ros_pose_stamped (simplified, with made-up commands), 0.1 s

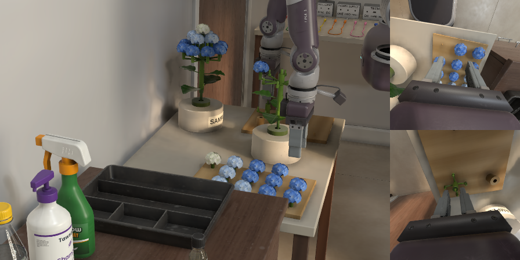R 441 -282 805, -1 0 -100, 0 100 0, 26. L 268 227 850, -1 -1 -100, 4 100 -1, 54. Base. Camera 88 1640 1446, 28 -89 -37, -95 -30 2
right_pose: {position: {x: 0.4410, y: -0.2825, z: 0.8053}, orientation: {x: 0.000, y: -1.000, z: 0.000, w: 0.003}}
right_gripper: {position: 0.0256}
left_pose: {position: {x: 0.2680, y: 0.2272, z: 0.8500}, orientation: {x: -0.021, y: -1.000, z: 0.003, w: 0.004}}
left_gripper: {position: 0.0538}
base: {forward: 0.0000, left: 0.0000, turn_left: 0.000}

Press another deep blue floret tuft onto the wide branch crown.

right_pose: {position: {x: 0.4411, y: -0.2824, z: 0.8058}, orientation: {x: 0.000, y: -1.000, z: 0.000, w: 0.004}}
left_pose: {position: {x: 0.2601, y: 0.2400, z: 0.8112}, orientation: {x: -0.020, y: -1.000, z: -0.003, w: 0.001}}
base: {forward: -0.0002, left: 0.0000, turn_left: 0.000}
